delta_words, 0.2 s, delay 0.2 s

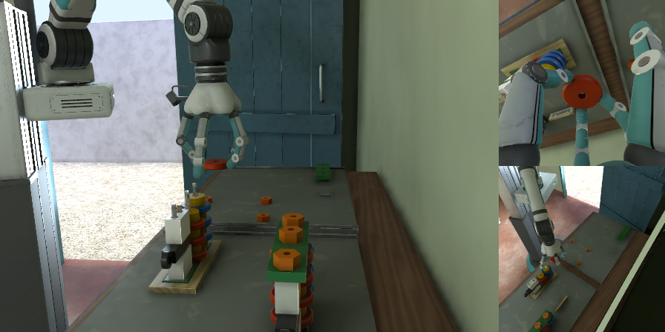R -70 181 875, 1 100 0, 100 -1 6, 52, tips 0 -33 145, 90 -29 145, 20 28 146, -20 28 146, -91 -29 145. Base. Camera 358, -1 22 98, 100 3 0

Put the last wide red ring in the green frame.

R left 36 up 1 near 89 cw 12 close 15t500506498i500500500m496494498r504495498l502500500 B500500500
